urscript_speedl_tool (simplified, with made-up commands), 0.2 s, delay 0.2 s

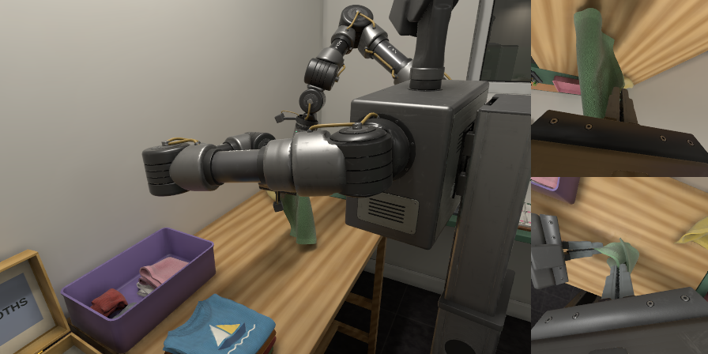R 80 380 1047, -26 97 -1, -2 0 100, 3. L 31 457 997, 8 70 71, -96 -13 24, 3. Base. Camera 662, -2 37 93, 100 4 0

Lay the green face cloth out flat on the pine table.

right: speedl(in_tool([-0.010, 0.013, 0.036, 0.20, 0.43, -0.44]), a=5)
right: rq_move(245)
left: speedl(in_tool([-0.013, 0.019, -0.032, 0.27, 0.32, 0.12]), a=5)
left: rq_move(245)
set_base([0.000, 0.000, 0.00])
